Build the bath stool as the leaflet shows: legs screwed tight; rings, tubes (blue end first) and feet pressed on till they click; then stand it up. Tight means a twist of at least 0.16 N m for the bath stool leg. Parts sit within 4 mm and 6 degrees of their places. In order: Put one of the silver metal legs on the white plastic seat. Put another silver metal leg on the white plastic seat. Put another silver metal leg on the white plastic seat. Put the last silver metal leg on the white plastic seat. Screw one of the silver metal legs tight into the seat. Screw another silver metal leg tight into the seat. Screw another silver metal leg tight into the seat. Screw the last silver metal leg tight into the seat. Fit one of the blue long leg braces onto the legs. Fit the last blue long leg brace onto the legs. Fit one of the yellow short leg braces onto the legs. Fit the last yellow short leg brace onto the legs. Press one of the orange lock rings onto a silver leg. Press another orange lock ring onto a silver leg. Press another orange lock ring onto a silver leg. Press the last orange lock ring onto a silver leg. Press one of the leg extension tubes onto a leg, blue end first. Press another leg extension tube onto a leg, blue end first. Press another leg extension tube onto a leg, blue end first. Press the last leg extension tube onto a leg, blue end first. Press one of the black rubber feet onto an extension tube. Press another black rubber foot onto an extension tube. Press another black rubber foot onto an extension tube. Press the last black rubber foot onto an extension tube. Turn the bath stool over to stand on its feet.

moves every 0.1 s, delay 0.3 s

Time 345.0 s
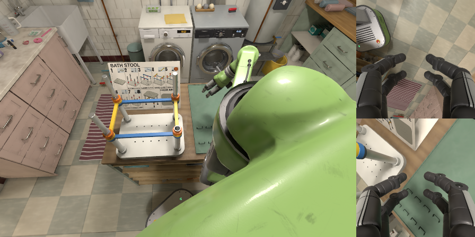C557 R545649389453588505570534563030t518477647i518523647m482522647r482477647e545599315 L367659164500600500410500457034t518525646i518475646m482475647r482525647e434612199 E460557

R554519479496513490500
R553519479496513490500
R553520478496513489500
R553519478496513489500
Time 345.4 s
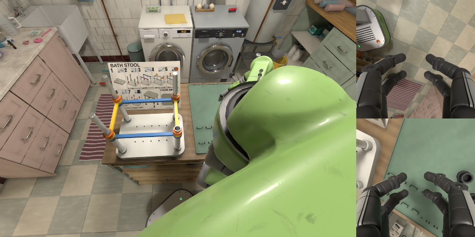C557 R569658380468594508585525546030t518477647i518523647m482522647r482477647e549603309 L367659164500600500410500457034t518525646i518475646m482475647r482525647e434612199 E460557

R553519479495513490500
R552518479495512490500
R549517479496512490500
R543515481496510491500
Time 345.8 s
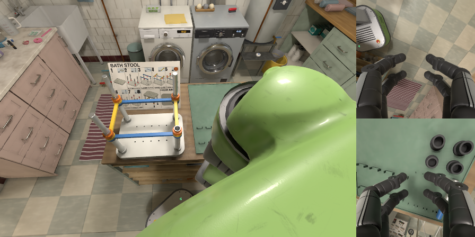C557 R592667371483598507595515526030t518477647i518523647m482522647r482477647e554607307 L367659164500600500410500457034t518525646i518475646m482475647r482525647e433612200 E460557

R526509489498506494500
R509503496
R500500500
hold
